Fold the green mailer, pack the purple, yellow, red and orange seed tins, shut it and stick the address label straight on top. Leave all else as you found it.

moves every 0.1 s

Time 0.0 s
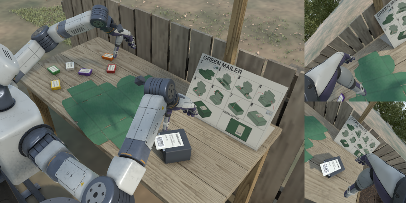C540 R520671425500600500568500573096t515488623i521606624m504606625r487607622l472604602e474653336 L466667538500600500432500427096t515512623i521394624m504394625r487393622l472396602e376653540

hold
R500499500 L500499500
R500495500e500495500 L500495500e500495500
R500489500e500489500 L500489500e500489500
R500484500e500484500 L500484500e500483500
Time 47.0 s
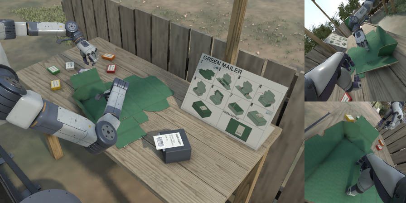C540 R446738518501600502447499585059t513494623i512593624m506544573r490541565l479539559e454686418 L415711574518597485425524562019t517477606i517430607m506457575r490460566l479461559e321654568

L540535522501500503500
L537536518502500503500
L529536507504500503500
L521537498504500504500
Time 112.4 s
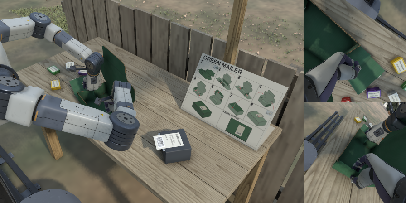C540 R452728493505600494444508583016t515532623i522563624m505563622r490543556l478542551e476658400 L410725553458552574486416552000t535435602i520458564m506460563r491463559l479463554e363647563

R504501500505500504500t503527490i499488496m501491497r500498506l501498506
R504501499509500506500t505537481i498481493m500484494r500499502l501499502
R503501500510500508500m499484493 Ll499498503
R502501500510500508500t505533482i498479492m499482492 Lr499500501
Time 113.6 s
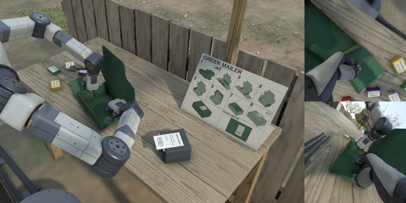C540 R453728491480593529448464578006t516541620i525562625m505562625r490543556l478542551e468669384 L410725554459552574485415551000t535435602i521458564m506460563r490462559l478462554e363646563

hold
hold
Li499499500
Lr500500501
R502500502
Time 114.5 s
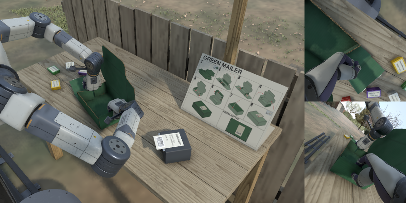C540 R453728491480594529448465578006t515541620i522562625m505562625r490543556l478542551e468669384 L410725553459552574485415551000t535435602i520457563m506460563r490462559l478462555e363646563

R502501503499501500500t505525488i499478490m500479487
R501502504494501496500t504521491i499480491m500481488 Li501500500
R500502505488500492500t504518493i498482492m501482489
R500503505485500490500t504518493i496484494m503484491 Lr499500501
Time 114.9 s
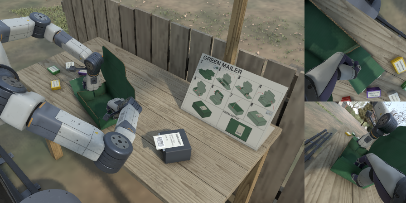C540 R453728492486597521446475580007t516539622i524561625m504561624r490543556l478542551e471666387 L410725553459552575485415551000t535435602i521458563m506460563r491462559l478463555e363647563

R500505504485500490500t503518493i497485494m501485492
R500508503488500492500t503518493i498487495m502487493
R501511502491500495500
R501514501492500496500
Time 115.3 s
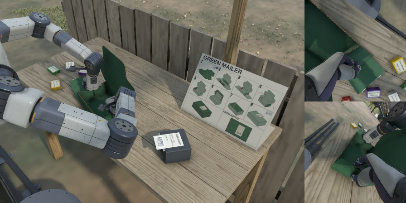C540 R453728492497600505444494583007t516537622i524559624m506560623r490543556l478542551e475660394 L410725554459552575485415551000t535435602i521458563m506460563r490462559l478463555e363647563

R501516501492500496500e502497513
Rt502521491i498491497m499493498 Lr500499500
R502516500497500499500 Li499500500
R502515499
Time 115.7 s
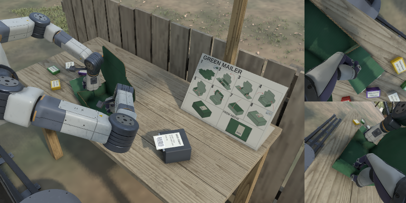C540 R453729493502600499444502583007t517537622i524559624m506559622r490543556l478542551e476658398 L410725553458552574485415551000t535435602i521458563m506460563r490462559l478463555e364647563

L498512503i499500501
hold
Lr500500501
Rt501518493i498492497m500494498
R502512500t500508497i499497499m500498499 Li501500500
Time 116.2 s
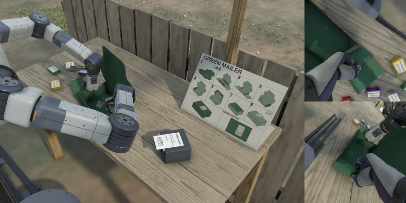C540 R453729492502600499444502583007t517537622i524559624m506559622r490543556l478542551e476658398 L410725553458552574485415551000t535435602i520458564m506460563r490462558l478463555e364647563

R502508500t500499500i500501500m500501500
R502505501t500497500i500503500m500503500
R501501501t500497500i500503500
R500499503497500499500m500502500
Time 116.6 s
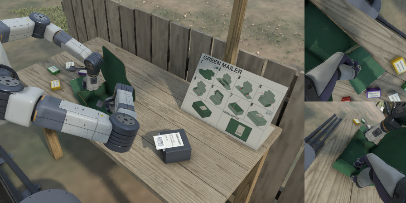C540 R453729492502600498444503583014t516534622i523563624m506563622r490543556l478542551e476658398 L410725553459553574485416551000t535435602i521458564m506460563r490462558l478463554e363647563

R499499505495500498500 L497510504l500498503
R499501505496500498500
Rm500499500
Ri500499500 L497510503
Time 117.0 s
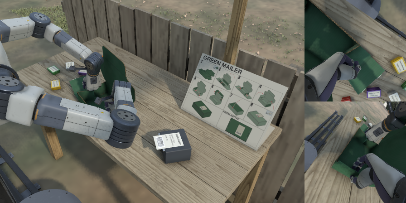C540 R452728493505600493445508583017t516532623i523564624m506564622r490543556l478542551e477657401 L410725553459552575485415551000t535435602i521458564m506460563r490462558l479462554e363647563

hold
Ri501498500
Rt501503499 L497511503
hold
R500503501
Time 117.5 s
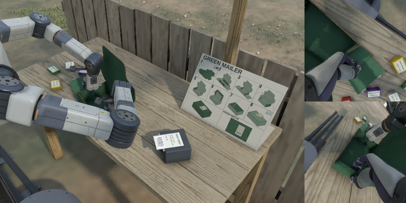C540 R452728493505600493445508583017t516532623i525563625m506563623r490543556l478542551e477657401 L410725553459552575485415551000t535435602i521458564m506460563r490462559l479462554e363647563

Rt501503499i499498499 Li499500500r499500501
Rt501504499
hold
Rm500499500 Lr500500501
R502502501501500501500t500508499i499497500m500499501r500498510l501497508
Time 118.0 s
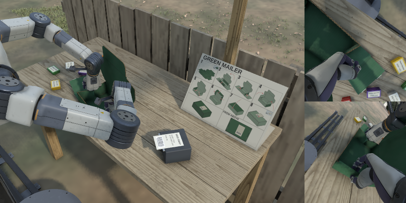C540 R452728493505600493445508583016t516532622i524563624m506563623r490543556l478542551e476657401 L410725553459552575485415551000t535435602i520458564m506460563r490463559l479462554e363647563

R503501500505500504500t502523492i498490497m500492498r500498507l501498506
R503501499508500506500t505536482i497482493m500485493r500499503l501499503 Li501500500
R503501500510500507500t505534481i497482492m500484492r500500497l501501498
R502501500510500507500t505533482i497480492m499483492
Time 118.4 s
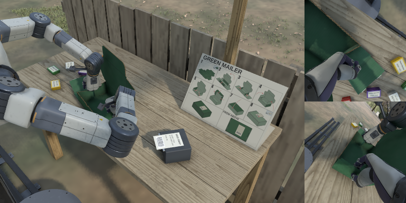C540 R452728492497600505445494583007t516539621i522561624m507561623r490541560l479540555e475659394 L410725553459552575485415551000t535435602i521458563m506460563r490463559l479462554e363647563

R502501501510500508500t505531483m498482491r500501497l500500498
R503501501510500508500t505530484i499479491r500501497l500500498
R504501501510500507500i499479491
R504502501510500507500r500501498l500501498
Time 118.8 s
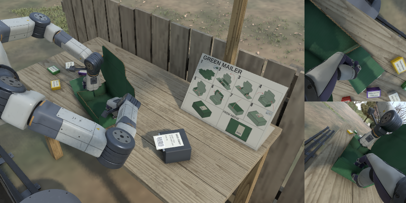C540 R452728491486597519446476581006t515540621i523561625m503561624r490541557l479540552e472664388 L410725553459552575485415551000t535435602i521458563m506460563r490463559l479462554e363647563

R503502500511500507500 Lr500499500
R504502501509501506500 Ll500499504
R504501502505501504500t506528485i500478490m502480489r500501499l500501499
hold
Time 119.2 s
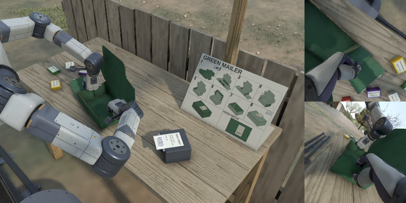C540 R453728491480593530448464578005t515542620i525561625m504562625r490543556l478542551e468669384 L410725553459552575485415551000t535435602i521458563m506460563r490462559l479463555e363647563

R502501503
Ll500498503
R499502501500500498500t501517493i494487495m500487494
R497502502500502492500t500503499i498498499m500498499e505490497 Li499500500
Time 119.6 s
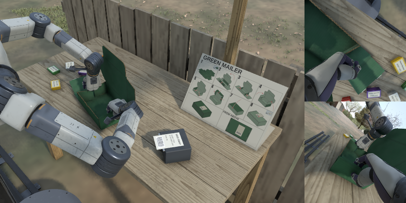C540 R453728492482594530448465578006t517541621i528560625m505562625r490543556l478542551e469669383 L410725553459552575485415551000t535435602i521458563m506460563r490462558l479462554e363647563

R495503502500504486500t500499500i500502500m500502500 Ll500498503
R494504503500505484500t500497500i501504500m499504500 Lr500500501
R494505504499504484500t500498500
R494506504498502485500i500502500
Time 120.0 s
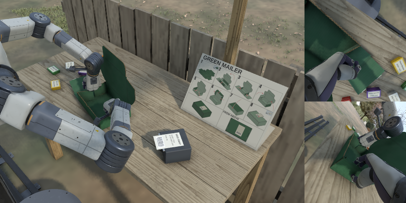C540 R452729492507595530447479582016t515535621i528565625m505566625r490543556l478542551e472662383 L410725553459552575485415551000t535435602i520458563m506460563r490462559l480462554e363647563

R495506504497502484500m500501499
R496508504496502484500t502502499 Li501500500
R498507504496502486500m500500499
Rt503504498m500498500
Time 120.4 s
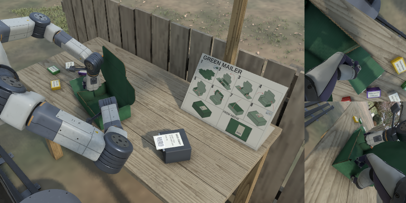C540 R451730492528593525446494584019t515533622i528566625m505566624r490543556l478542551e471666385 L410725553459552575485415551000t535435602i521458563m506460563r490462559l480462554e363647563

Rt501496502i495498500m501501501r500497510l501497509
Rt501501501i495495499m501499500r500498508l501497508
Rt500506500i495493499m501497499r500499504l501499504 Lr499501501
Rt500509498i498495499r500500497l501501498 Li500500501l500498503
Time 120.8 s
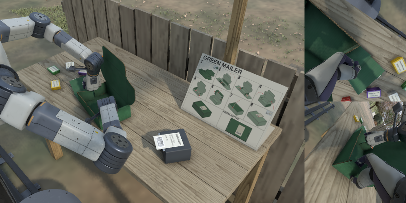C540 R451731492528593525446494584018t515532623i524564625m506564624r490541563l479540557e470666385 L410725553459552575485415551000t535435602i521458563m506460563r490462559l480462554e363647563

Rt499506499r500500497
R502502503500500500500t499502500i500498500m500500501r500500497l500500498
R503501502502500501500t500514496i500493498m500495499r500501498l500500498
R504501501505500503500t502529488i498485495m500488495l500501498
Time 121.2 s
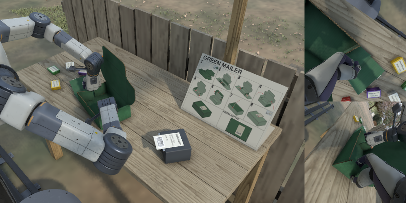C540 R451731492528592526446492584013t515534623i524562625m506562624r490541559l479540554e470666384 L410725553459552575485415551000t535435602i521458564m506460563r490462559l480462554e363647563

R504502500507500505500t504538479i497480492m499483491r500501498
R503502501508500506500t504535481l500501498 Li499500500r499500500l501498503
R503501502509500506500t505535480i497480492m499482491r499501498
R503501502509500506500i497481492
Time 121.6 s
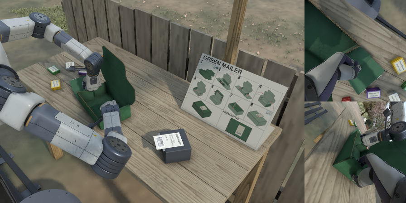C540 R451731491521590537447478582007t514538622i525559625m506561624r490543558l478541552e470665380 L410725553459552575485415551000t535435602i520458564m506460563r490462559l480462554e363647563

R503501502509500506500l500501499
R502501502509500507500i495483493r500500498
R502501502509500507500
R502502502508500506500 Li501500500
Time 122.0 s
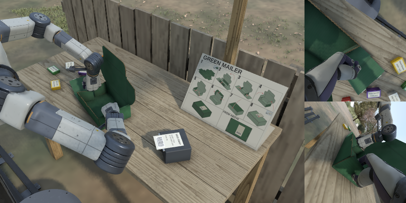C540 R452731491513586548449464578007t513539621i524559625m506562625r490544557l478542551e473659380 L410725553459552575486415551000t535435602i520458564m506460563r490462559l480462554e363647563

R502501502506500505500t505533481m499481489 Lr500501499l501498504
R502501503
Rt505531483i497482492m498479488
hold
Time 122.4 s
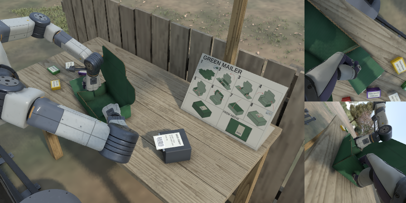C540 R452731491511585552450460577005t512541620i525559625m504562625r490543556l478542551e476653383 L410725553459552575486415551000t535435602i521458563m506460563r491462559l480461554e363647563

Lr499500500
Rt509531483i496485493m505480488
hold
R501501504498500501500t508528486i496488495m504482490 L498509504
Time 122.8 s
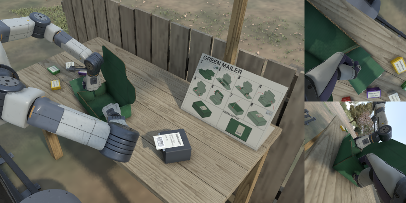C540 R452731491511585552450460577005t512541621i526559625m506562625r490543556l478542551e476653384 L410725553459552575486415551000t535435602i521458563m506460563r491462559l481461555e363647563

R500501504493498502500t506525488i496488495 L498508504
R500500505489497502500t506523489i496488495m499483490 L498506504
R500500506487497502500t506522491i497488496m501483491 L498504504i499500500
R499501505486497503500t506521491i497489496m501484491 L498503503r500501499
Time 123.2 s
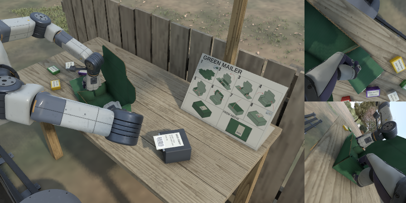C540 R452731492507591540449469580005t512541621i525560625m505562625r490542554l478542551e480645391 L410725554458551575487415550000t535435602i520458563m506460563r490461560l480461556e364646563

R499501504485497503500t506520491 L499502502
R500502503485497503500t505519491 L499502501l500499502
R500503503485497503500m501485491e497451562 L499501501i501500500
R500503502484498503500t504517492e492461553
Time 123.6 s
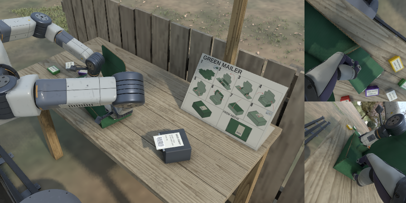C540 R452730493502597525447480582004t512543621i524560626m504562625r490542552l478542551e482627410 L410724554456550575488414550000t535435602i520458563m506460563r491462559l480460557e364646562

R499504501485498504500t504515493i498487495e492476539 L499501501
R499506500486498504500e493486529 L500500500
R500508500488499503500m501484491e493492527 L501495500l501500500
R500511500490499503500e494495522 L501488500l500501499
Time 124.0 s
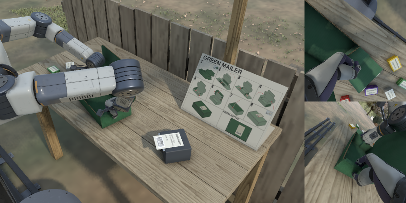C540 R452730493499599513446488583004t512543621i524561626m505562625r490541550l478542551e481622418 L409723554456549575490414549000t535435602i521458563m506460563r491462559l479460557e365646562

R500512499491499503500t503514494e494497521 L502475501l499502498
R500514499t505517492i497485494m500488494 L503468501
L503480502
L502494502l500501499
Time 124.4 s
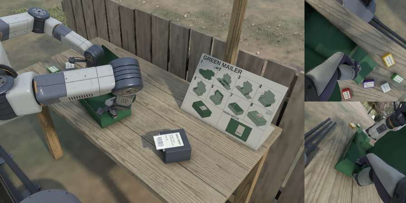C540 R452730493499599511446490583004t512543621i524561626m507562625r490541550l478542551e480621419 L410713553456548575490414549000t535435602i521458563m506460563r490463559l478462555e364641564

hold
hold
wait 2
R501511499t505512495i498487495m499490496
R501508499t505509496i498489495m499492496
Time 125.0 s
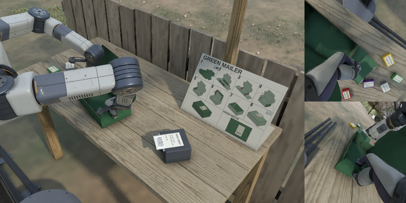C540 R452730493499599511446490583004t512543621i524561626m507562625r490541550l478542551e480621419 L410712554455548575490414549000t535435602i521458563m506460563r490463559l478463555e364641564

R500506499t504506497i499490496m499493497
R500503499t504505498i499491497m499493497
R500501499t503503499m500493497
R500499500t502502500i498491497m500493497e497492509
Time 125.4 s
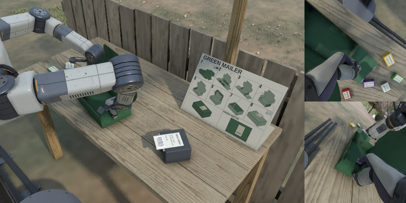C540 R452729492498600509446491584005t514543621i524562626m506564625r490541551l478542551e480619420 L410713554455548575490414549000t535435602i521458563m506460563r490463559l478463555e364641564

R499499500t501501500e497493509
R499501499497499501500t500501500m500493497e497495509
Rt501506498i499493498m500494498e498497506
R500501500t501508497i500495499m500496499
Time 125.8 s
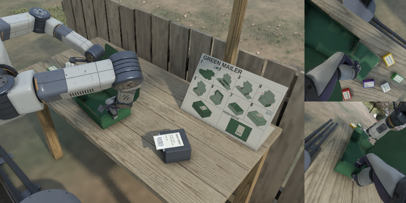C540 R452729492496600506446493584006t514539622i523558625m507561624r490543555l478542551e479618422 L410713554455548575490414549000t535435602i521458563m506460563r490463559l478463555e364641564

Ri500496499
hold
Rt500508498
R500500500
R499499499
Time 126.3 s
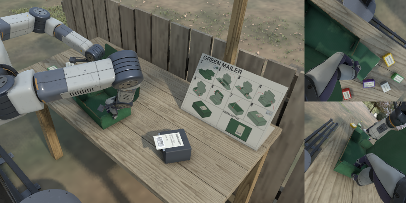C540 R452729492496600506446493584005t514540623i524559625m507561625r490543556l478542551e479618422 L410713554455548575490414549000t535435602i521458563m506460563r490463559l478463555e364641564

hold
hold
R500502500
R500504500t500509496i499494498m499494498
